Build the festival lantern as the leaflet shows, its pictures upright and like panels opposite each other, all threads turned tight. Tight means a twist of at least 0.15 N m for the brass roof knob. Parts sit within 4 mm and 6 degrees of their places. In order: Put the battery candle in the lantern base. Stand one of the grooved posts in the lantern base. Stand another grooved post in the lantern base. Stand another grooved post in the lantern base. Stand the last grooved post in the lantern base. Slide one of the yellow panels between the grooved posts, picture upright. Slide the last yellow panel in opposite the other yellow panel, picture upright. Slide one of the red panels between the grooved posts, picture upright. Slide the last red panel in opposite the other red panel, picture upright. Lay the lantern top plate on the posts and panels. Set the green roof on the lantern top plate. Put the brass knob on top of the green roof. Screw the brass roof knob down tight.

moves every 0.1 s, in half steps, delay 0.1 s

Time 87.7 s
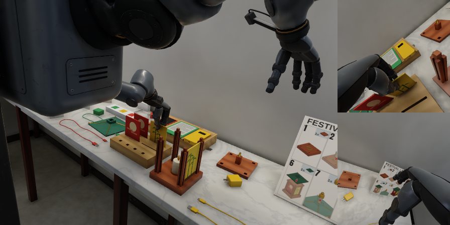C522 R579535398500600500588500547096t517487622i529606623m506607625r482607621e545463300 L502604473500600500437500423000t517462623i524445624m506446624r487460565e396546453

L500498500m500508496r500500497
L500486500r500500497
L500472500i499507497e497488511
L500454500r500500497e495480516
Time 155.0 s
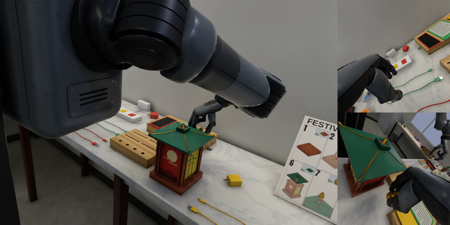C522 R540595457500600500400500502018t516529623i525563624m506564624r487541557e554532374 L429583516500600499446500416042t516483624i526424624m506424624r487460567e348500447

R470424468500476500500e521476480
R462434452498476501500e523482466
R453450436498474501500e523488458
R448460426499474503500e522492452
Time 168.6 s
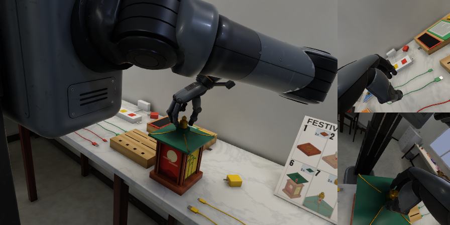C522 R520580432499600500412499453033t517522623i526572625m506572625r487540566e563519362 L429583516500600500446500416042t516483624i526424624m506424624r487460567e348500447

R500498500499396498500e471492578
R497500499499408498500e475476565
R500498500499448498500
R502498499499484498500
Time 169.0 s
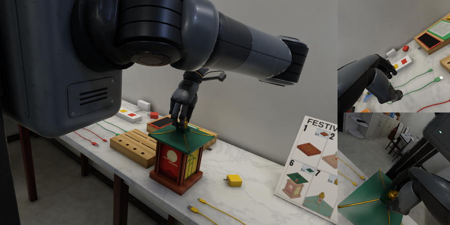C522 R520580432500600500455500411033t517522623i526572625m506572625r487540566e558516375 L429583516500600499446500416042t516483624i526424624m506424624r487460567e348500447

hold
hold
hold
R498500501i500499500m500499500
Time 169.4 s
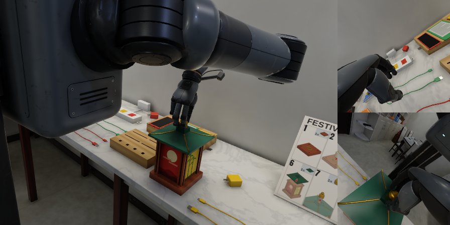C522 R521580431500600500456500410033t517522623i526572625m506572625r487540566e558516375 L429583516500600500446500416042t516483624i526424624m506424624r487460567e348500447

Rt500504500i500495500m500495500
R500500500500502500500
Rt500504500i499495500m500495500
Rt500504500i499495500m500495500
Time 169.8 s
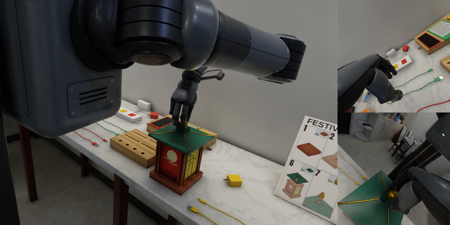C522 R520580432500600500455500411025t517526623i525567625m506567625r487540566e558516375 L429583516500600500446500416042t516483624i526424624m506424624r487460567e348500447

R499500498500502500500t500499500i499495500m500495500
Ri500499500m500495500
R500500500500508500500t501508499i500496499m500497499
R500502500500542500500t503525493i499490497m500492496r500500498e511498478
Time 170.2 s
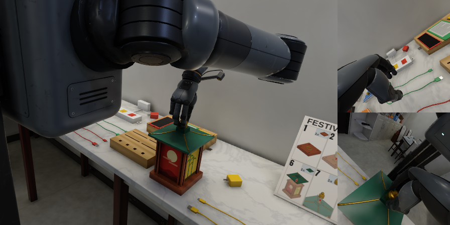C522 R520580432500600500452500412022t516525624i525564625m506563625r487540566e558516375 L429583516500600500446500416042t516483624i526424624m506424624r487460567e348500447

R502502499500578500500t504537485i499483493m500486492r500500497
R502502499500596500500t504530488i499485494m500487493e528496433
R501502497500602500500t504532486i499483493m500485493r500500497
R499500498500604500500t506535484i498481493m500483492r500500497e527484414
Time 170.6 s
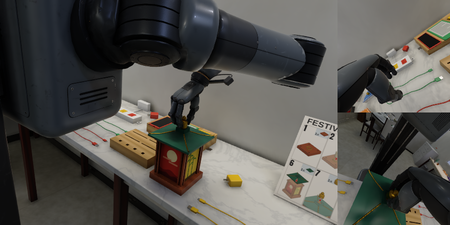C522 R520580432500600499408500461018t516529623i525564624m506563624r487540563e564515362 L429583516500600499446500416042t516483624i526424624m506424624r487460567e348500447

R499500498500604500500t506537483i498480492
R500500500502604499500m500482491r500500497
R500500500502602499500e510466416
R501502497502596499500r500501497
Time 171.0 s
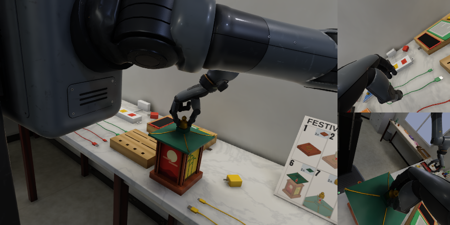C522 R521580432501600499407501537018t516529623i525563624m506563624r487540559e567509343 L429583516500600499446500416042t516483624i526424624m506424624r487460567e348500447

R502502499502588499500
R500502500500582500500
R497502499501580502500r500501499e496526453 Le501500502
R495502498502580499500e489570454
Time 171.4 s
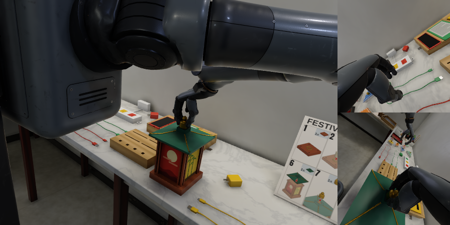C522 R521580432500600499448501585018t516529623i525563624m506563624r487542557e567508332 L429583516500600499446500416042t516483624i526424624m506424624r487460567e348500447

R499502498501586497500e486588464
R502500499502594499500
R500500500502602499500
R499502503499604498500
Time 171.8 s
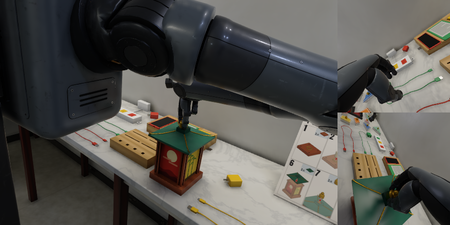C522 R521580431499600500515501599018t516529623i525563624m506563624r487542557e564527329 L429583516500600500446500416042t516483624i526424624m506424624r487460567e348500447

R499500503499604498500
R498500501499602498500
R499500498501570497500e472552562
R499500498
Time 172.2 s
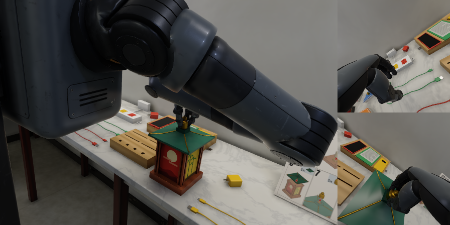C522 R520580432499600500574500568018t516529623i525563624m506563624r487542557e558543342 L429583516500600499446500416042t516483624i526424624m506424624r487460567e348500447

R501500497499506498500
hold
R500500500
hold
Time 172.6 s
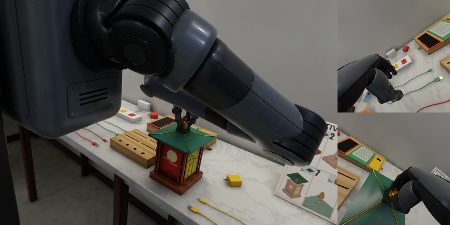C522 R521580431500600500575500566018t516529623i525563624m506563624r487542557e557543343 L429583516500600500446500416042t516483624i526424624m506424624r487460567e348500447

hold
hold
hold
R499500498500498500500t505527490i499486495m500487494r500501500
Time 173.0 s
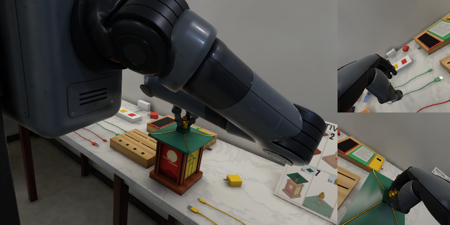C522 R520580432500600500575500566018t516529623i525563624m506563624r487542557e557543343 L429583516500600499446500416042t516483624i526424624m506424624r487460567e348500447

R500500500t501508498i500496499m500496499r500501500
Rt500499500i500501500m500501500r500499500
R500500500498498501500t500499500i500501500m500501500r500499500
Rt500499500i500501500m500502500
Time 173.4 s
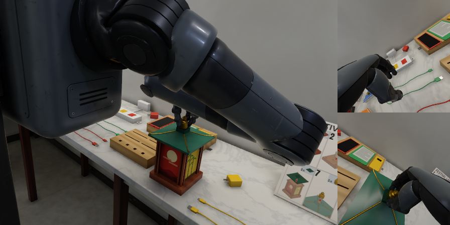C522 R520580432500600500574500567022t516527623i525566625m506565624r487542557e557543343 L429583516500600500446500416042t516483624i526424624m506424624r487460567e348500447

R502498499500492500500t500498500i500502500m500502500
R502498499500458500500t500494500i501506500m500506500r500500502
R499500498500420500500i501507500m500506500r500499505
R501500497501402502500t500497500i500504500m500504500r500498506
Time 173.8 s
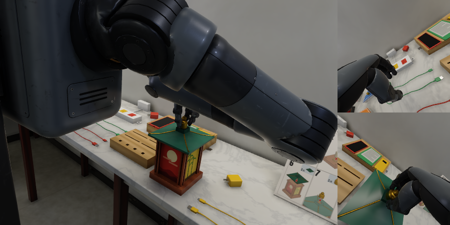C522 R520580432500600499550501586032t516522623i526571625m506570624r487541559e561537336 L429583516500600499446500416042t516483624i526424624m506424624r487460567e348500447

R501500497501398502500r500499506e526408441
R500498500501398502500t501501500i500499500r500500505
R501498502501400502500r500500503
R501498502501406502500e514424510
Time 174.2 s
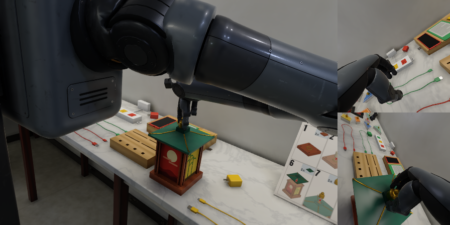C522 R520580431501600499476501597033t517522623i526572625m506571624r487540566e566518328 L429583516500600500446500416042t516483624i526424624m506424624r487460567e348500447

R503498501501414502500r500500501
R503498501501418502500
R501498502499416503500
R498498501499412503500
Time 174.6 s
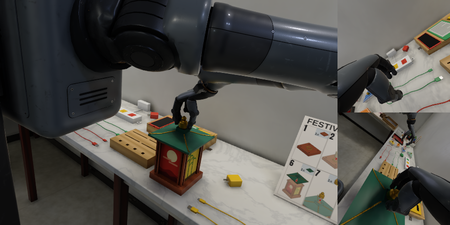C522 R521580431501600499423501563033t517522623i526572625m506571624r487540567e567511336 L429583516500600500446500416042t516483624i526424624m506424624r487460567e348500447

R498498501499406503500
R498498501499400503500
R498498501498396501500
R498498501500396500500
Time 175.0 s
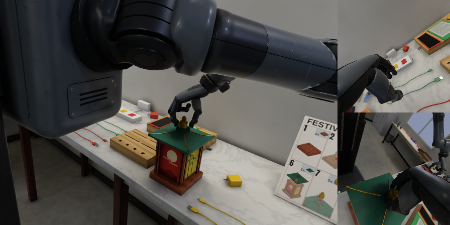C522 R521580431500600500400500495033t517522623i526572625m506571624r487540567e566517352 L429583516500600500446500416042t516483624i526424624m506424624r487460567e348500447

R498498501500394500500e477506593
R499500498499394498500e473494591
R500500500499396498500
R500500500499402498500e473486568
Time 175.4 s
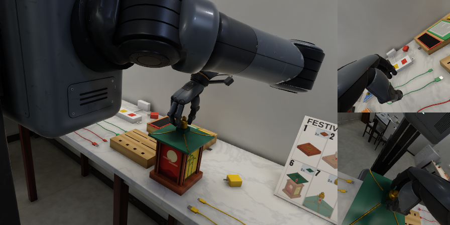C522 R520580432499600501433500425033t517522623i526572625m506571624r487540567e560518370 L429583516500600500446500416042t516483624i526424624m506424624r487460567e348500447

R500498500499438498500
hold
hold
hold
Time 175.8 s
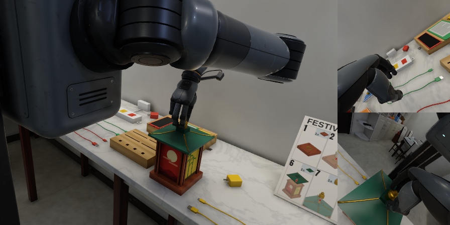C522 R520580432500600500456500410033t517522623i526572625m506571624r487540567e558516375 L429583516500600500446500416042t516483624i526424624m506424624r487460567e348500447

hold
hold
Rt500504500i500495500m500495500
hold
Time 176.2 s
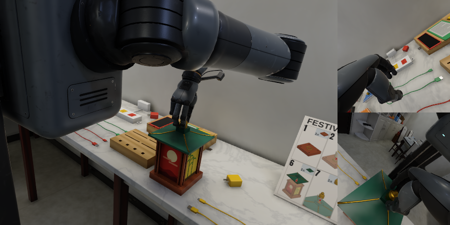C522 R520580432500600500456500410031t517523623i526570625m506570624r487540567e558516375 L429583516500600500446500416042t516483624i526424624m506424624r487460567e348500447

R500500500500502500500i500495500m500495500
Rt500503500i500495500m500495500
Rt500498500i500495500m500495500
R499500498500502500500i500500499m500495500
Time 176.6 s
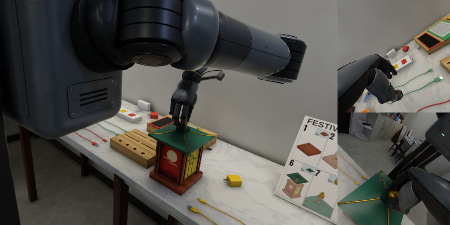C522 R520580432500600500455500411023t517525623i525565625m506564625r487540567e558516375 L429583516500600500446500416042t516483624i526424624m506424624r487460567e348500447

Rt501508499i500496499m500498499
R502502499500508500500t502525493i499490497m500492496r500500497
R502502499500542500500t503531490i499486496m500489495
R500502500500578500500t503528490i499486495m500488494r500500497e522496455
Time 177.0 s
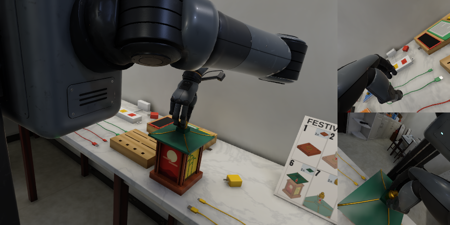C522 R520580432500600500443500418020t516528623i525564624m506563624r487540564e559516373 L429583516500600499446500416042t516483624i526424624m506424624r487460567e348500447

R502502499500596500500t504529489i499483494m500486494r500500497
R501502497500604500500t505533487i498481493m500485493r500500497
R501500497500604500500t506536484i498479492m500483492r500500497
R502502499500604500500t507538483m500482492r500500497e523478409
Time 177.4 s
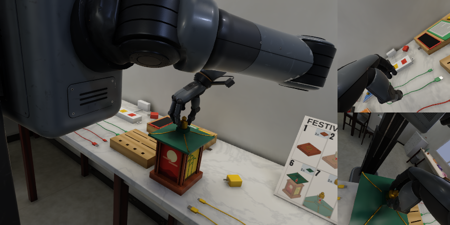C522 R520580432500600499402500479019t515528623i525564624m506562624r487540561e565515357 L429583516500600499446500416042t516483624i526424624m506424624r487460567e348500447

R500502500500604500500i498479492
R499502498502602499500r500501497
R501502497502596499500
R502502499500588500500
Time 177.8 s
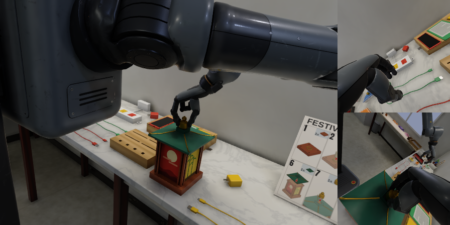C522 R521580432501600499415501553018t515528623i525564624m506562624r487541557e568509340 L429583516500600499446500416042t516483624i526424624m506424624r487460567e348500447

R499502498500582500500t508538483m500482491r500501499
R497504499502580499500e496520453 Le500502500
R495504498502580499500e490562455
R498502496500586500500e484588465
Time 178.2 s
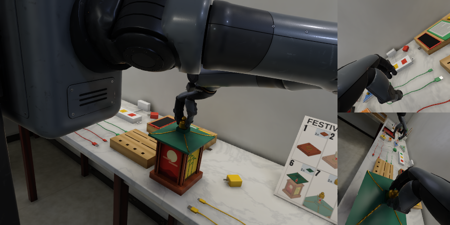C522 R520580432500600499461501592018t515528623i525564624m506562624r487542557e567513330 L429583516500600499446500416042t516483624i526424624m506424624r487460567e348500447

R501502497500596500500
R500502500502602499500
R499502503501604497500
R499502503499604498500
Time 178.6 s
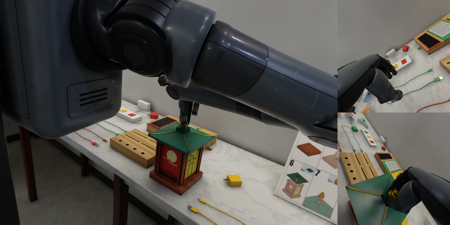C522 R521580431499600500534501594018t516528623i525564624m506562624r486542557e562532331 L429583516500600500446500416042t516483624i526424624m506424624r487460567e348500447

R500502500499602498500e466582581
R499502498499570498500
R497500499499528498500
hold
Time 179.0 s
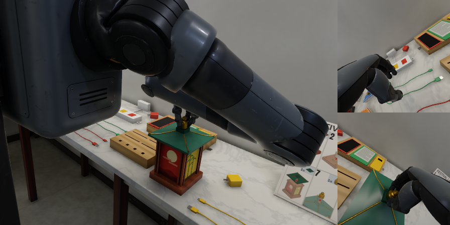C522 R520580432500600500575500566018t516528623i525564624m506562624r486542557e557544343 L429583516500600499446500416042t516483624i526424624m506424624r487460567e348500447

Rt508537484m500483492r500501500
Rt508530488i498482494m500487494r500501499
Rt507527490i499484495m500488495
Rt503517495i499490497m500493497
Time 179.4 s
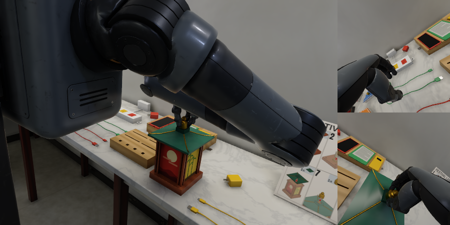C522 R520580431500600500575500566019t519528623i525565625m506562624r486543556e557544343 L429583516500600500446500416042t516483624i526424624m506424624r487460567e348500447

R500502500t498503499i500498499m500499499r500500501
R500502500500498500500t497499500i500500499m500501500
Rt498499500i500501500m500502500
R500500500500498500500t499499500i500501500m500502500
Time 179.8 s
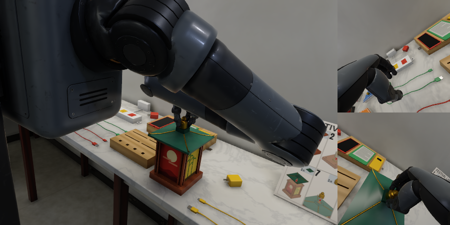C522 R520580432500600500575500567023t517526623i525566624m506564624r486543557e557544343 L429583516500600500446500416042t516483624i526424624m506424624r487460567e348500447

Rt499498500i500502500m500502500
R500498500500484500500t499494500i501506500m500507500r500498503
R500500500500446500500t500496500r500498506
R501500497500412500500i500503500r500498507
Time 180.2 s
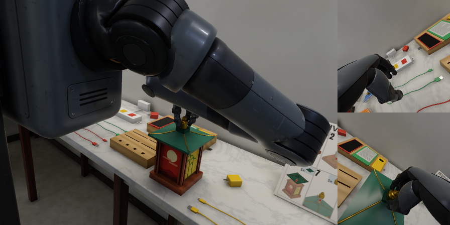C522 R520580432500600499561501579033t516522623i526572625m506570624r487541560e559540339 L429583516500600499446500416042t516483624i526424624m506424624r487460567e348500447

R500500496501398502500r500499505e531410430
R501498497501396502500r500499504
R500498500501398502500t500501500
R501498502501404502500e516416496
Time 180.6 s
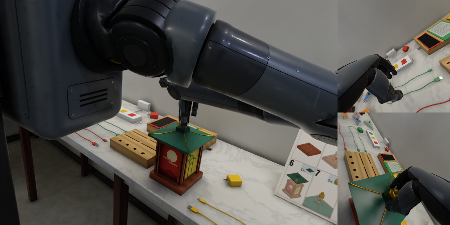C522 R520580431501600499489501599034t517521623i526572625m506572624r487540566e565522328 L429583516500600500446500416042t516483624i526424624m506424624r487460567e348500447

R502498504501410502500
R504498503501414502500
R503498501499416503500
R501498502499416503500
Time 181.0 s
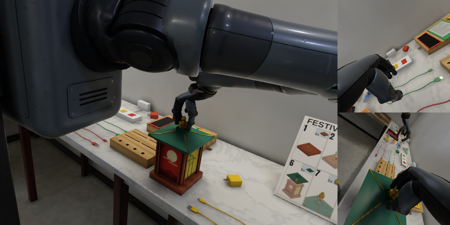C522 R521581431501600499430501572033t517522623i526572625m506572624r487540566e567511334 L429583516500600500446500416042t516483624i526424624m506424624r487460567e348500447

R498498501499410503500
R496498502499402503500
R496496502501398502500
R498498501500396500500
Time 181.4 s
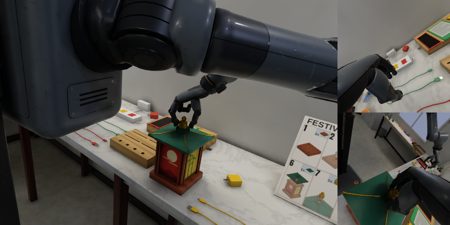C522 R521580432500600500400500509033t517522623i526572625m506572624r487540566e566516348 L429583516500600500446500416042t516483624i526424624m506424624r487460567e348500447

R500498500498394501500e479516594
R499500498497394499500e475502594
R498500501499394498500e473492586
R498498501499396498500
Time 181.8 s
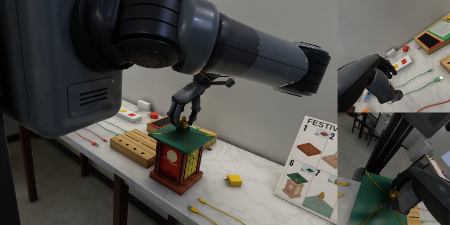C522 R520580432499600500424500435033t517522623i526572625m506572624r487540566e561518367 L429583516500600500446500416042t516483624i526424624m506424624r487460567e348500447

R500498500499412498500e475486560
R499498498499450498500
hold
hold
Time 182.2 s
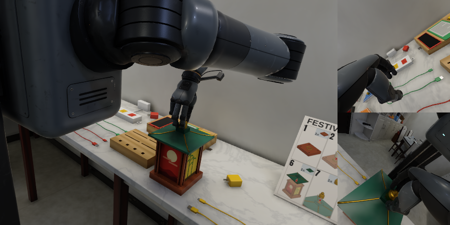C522 R520580432500600500456500410033t517522623i526572625m506572624r487540566e558516375 L429583516500600500446500416042t516483624i526424624m506424624r487460567e348500447

R502500499
hold
Rt500501500i500498500m500499500
Rt500504500i500495500m500495500
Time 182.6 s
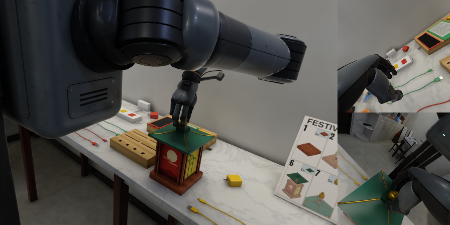C522 R520580432500600500456500410033t517522623i526572625m506571624r487540566e558516375 L429583516500600500446500416042t516483624i526424624m506424624r487460567e348500447

Rt500504500
R502500499500502500500t500504500i500495500m500495500
Rt500499500i500495500m500495500
Ri500495500m500495500
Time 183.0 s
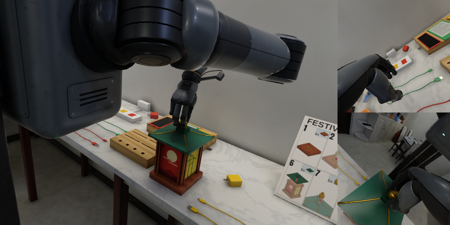C522 R521580432500600500455500411024t517525624i525566625m506565625r487540566e558516375 L429583516500600500446500416042t516483624i526424624m506424624r487460567e348500447

R500500500500502500500t500503500i500498500m500499500
R500500500t502521495i499493498m500494497r500501499
R500500500500504500500t504535487i499486494m500487493r500500497
R500502500500534500500t505539482i498481492m500482491
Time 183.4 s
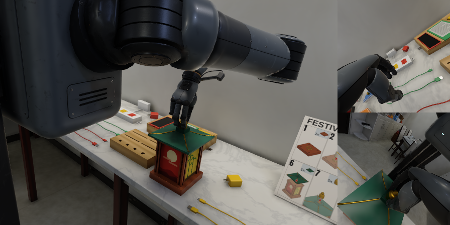C522 R520580432500600500453500412020t517528623i525564625m506564624r487540565e558516375 L429583516500600500446500416042t516483624i526424624m506424624r487460567e348500447

R500502500500572500500t505537483r500500497
R501500497500594500500t506537483i498479492m500481491r500500497e527496436
R501500497501602502500r500500497
R499500498501604502500r500500497e528484415
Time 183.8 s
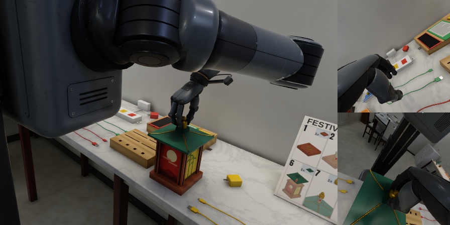C522 R520580432500600500409500458018t515529623i525563624m506564624r487540561e563516362 L429583516500600500446500416042t516483624i526424624m506424624r487460567e348500447

R500500500500602500500
R500500500500604500500i498480493r500501497
R500502500502604499500
R502502499502596499500
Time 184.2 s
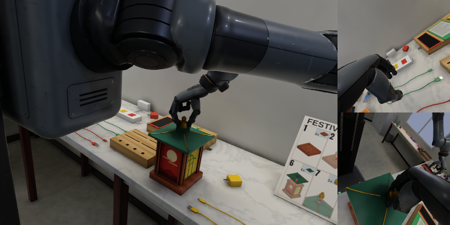C522 R520580432500600499406500534018t515529623i525563625m506564624r487541558e567511344 L429583516500600499446500416042t516483624i526424624m506424624r487460567e348500447

R502502499500588500500t508537483i498480492r500501499e502468438
R500502500500584500500
R497502499502580499500e496516453 Le501500502
R496502497502578499500e490560451
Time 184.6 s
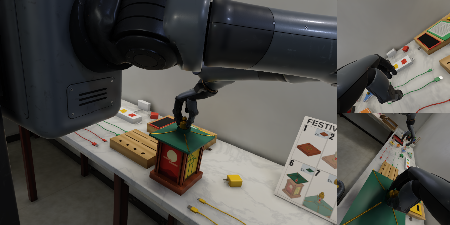C522 R520580432500600499445501584018t515529623i525563625m506564624r487542557e567508332 L429583516500600499446500416042t516483624i526424624m506424624r487460567e348500447

R499502498502584499500e484588461
R502502499501592497500
R500502500499600498500
R499502503499604498500
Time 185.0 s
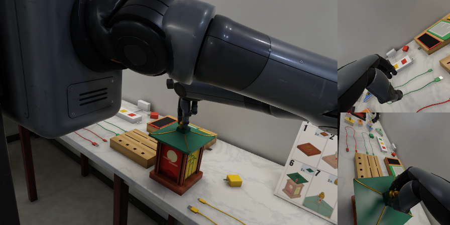C522 R520580431499600499511501599018t515529623i525563625m506564624r487542557e564526328 L429583516500600500446500416042t516483624i526424624m506424624r487460567e348500447

R501502502501604497500
R501502502501604497500e466586577
R499500498499576498500
R499500498499536498500
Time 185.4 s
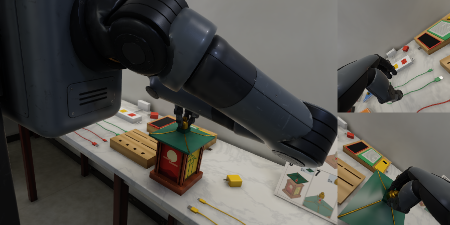C522 R520580432499600500572500569018t515529623i525563625m506564624r487542557e557543341 L429583516500600500446500416042t516483624i526424624m506424624r487460567e348500447

hold
Rt508538482r500501500
hold
hold
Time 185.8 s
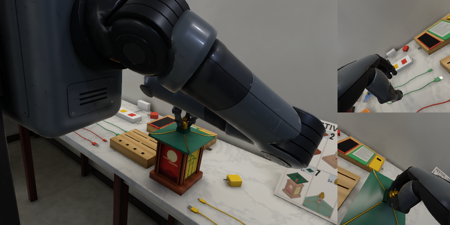C522 R520580431500600500575500566018t516529623i525563625m506564624r486543557e557544343 L429583516500600500446500416042t516483624i526424624m506424624r487460567e348500447

Rt506528490i499486495m500486495
R500500500498498501500t501508498i500496499m500496499
Rt500499500i500501500m500501500
R502500499500498500500t499499500i500501500m500501500
